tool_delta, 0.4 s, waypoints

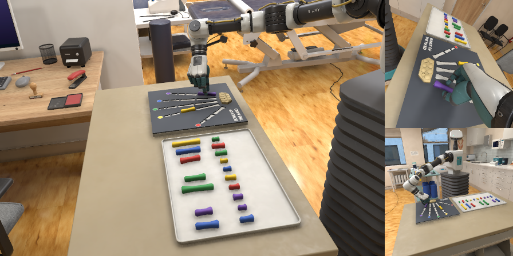R 21 620 1297, 16 99 -4, -25 0 -97, 9, tips 15 30 124, 16 63 125, 7 45 63, -10 43 56, -22 42 51. Base. Camera 1458, -3 52 85, 100 6 0

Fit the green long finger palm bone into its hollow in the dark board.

R515549479500503497501t500500500i500501500m500499507r501496507l501498505 B500500500
